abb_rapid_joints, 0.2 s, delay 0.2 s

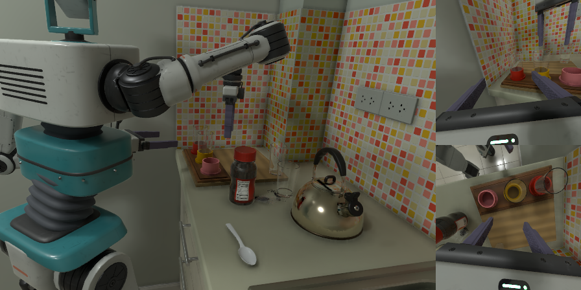R joints 116 36 -117 89 -68 80 -66, 508 -211 157, 0 0 -100, 93 37 0, 84. L joints -6 26 -49 131 134 42 55, 436 26 99, 92 -36 -12, -37 -93 -1, 128. Torso joints 386. Base. Camera -403 -654 437, 84 45 -32, 48 -87 5
T_ROB_R: MoveAbsJ [116.3,36.5,-117.0,88.8,-68.4,80.4,-66.1], vmax, fine, tool0;
T_ROB_R: g_MoveTo 84.3;
T_ROB_L: MoveAbsJ [-5.9,25.9,-49.5,130.7,133.5,42.3,55.5], vmax, fine, tool0;
T_ROB_L: g_MoveTo 128.0;
Set_torso [386.3];
Set_base [0.0,0.0,0.0];

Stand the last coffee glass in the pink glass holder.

T_ROB_R: MoveAbsJ [114.1,43.3,-117.5,79.9,-71.0,83.3,-80.3], vmax, fine, tool0;
T_ROB_L: MoveAbsJ [-5.9,25.9,-49.4,130.7,133.5,42.3,55.5], vmax, fine, tool0;
Set_base [-0.2,-0.1,0.0];
